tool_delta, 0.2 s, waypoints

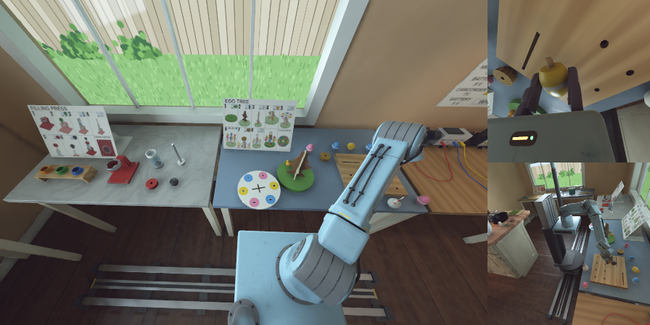R 678 696 494, -3 96 26, 73 20 -66, 40. Base. Head 2 53. Camera 776, 0 80 61, 100 0 0

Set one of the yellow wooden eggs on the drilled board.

R518514509503492488490 B500500500 E500500
